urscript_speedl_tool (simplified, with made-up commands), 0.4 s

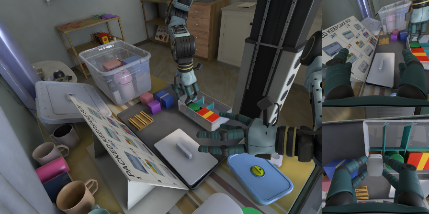R 56 439 586, 0 100 0, 60 0 -80, 29, tips 19 -23 131, 19 22 131, -19 22 131, -19 -24 131. L 99 336 296, -80 28 54, 60 28 75, 112, tips 19 66 131, 19 -66 131, -19 -66 131, -19 66 131. Base. Camera 513, -8 63 77, 99 12 0

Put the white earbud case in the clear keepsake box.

right: speedl(in_tool([0.000, 0.000, 0.000, 0.00, 0.00, 0.00]), a=5)
right: rq_move(179)
right: set_thumb([0.000, -0.032, 0.007])
right: set_index([0.000, 0.046, 0.013])
right: set_middle([0.000, 0.047, 0.014])
right: set_ring([0.000, -0.048, 0.012])
left: speedl(in_tool([0.000, 0.000, 0.000, 0.00, 0.00, 0.00]), a=5)
left: rq_move(0)
left: set_thumb([0.000, 0.000, 0.000])
left: set_index([0.000, 0.000, 0.000])
left: set_middle([0.000, 0.000, 0.000])
left: set_ring([0.000, 0.000, 0.000])
set_base([0.000, 0.000, 0.000])
